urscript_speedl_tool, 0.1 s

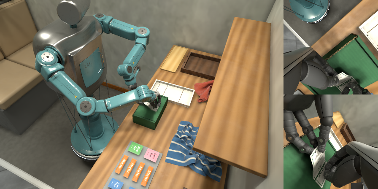R 90 880 781, 25 96 -7, 40 -4 92, 1, tips 16 42 121, 21 56 123, 4 59 124. L 28 864 811, 81 44 -39, 46 -89 -5, 0, tips 15 -39 125, 21 -50 126, 4 -54 125. Base. Camera 965, 0 71 70, 100 0 0

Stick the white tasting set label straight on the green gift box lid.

speedl(in_tool([-0.001, 0.001, 0.008, 0.00, 0.00, 0.00]), a=5) # right
rq_move(210) # right
set_thumb([0.000, 0.000, 0.000]) # right
set_index([0.000, 0.023, 0.006]) # right
set_middle([0.000, 0.000, 0.000]) # right
speedl(in_tool([0.000, 0.000, 0.000, 0.00, 0.00, 0.00]), a=5) # left
rq_move(255) # left
set_thumb([-0.010, 0.030, 0.010]) # left
set_index([0.000, 0.000, 0.000]) # left
set_middle([0.000, 0.000, 0.000]) # left
set_base([0.000, 0.000, 0.00])
